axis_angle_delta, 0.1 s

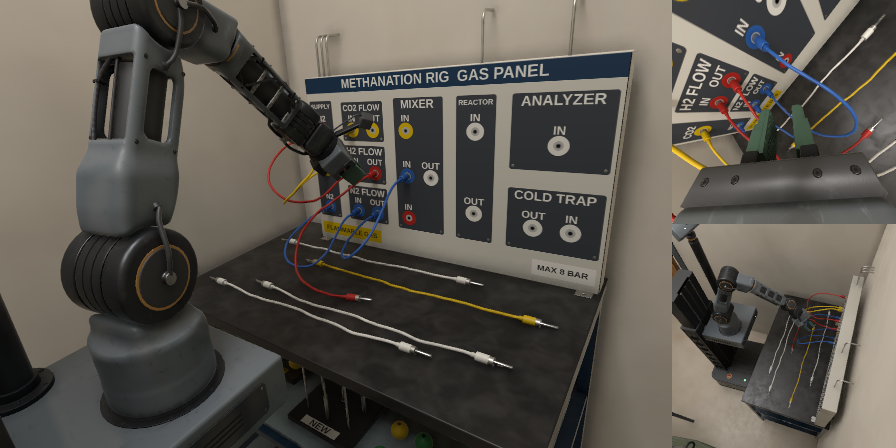R 593 30 262, 70 -17 -69, -56 -73 -39, 22. Base. Camera -157 -483 485, 74 57 -35, 58 -81 -10

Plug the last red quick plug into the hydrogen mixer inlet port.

position: -2.8 0.2 -1.6; rotation: -0.43 0.38 -0.82 8.9
base: 0.0 0.0 0.0
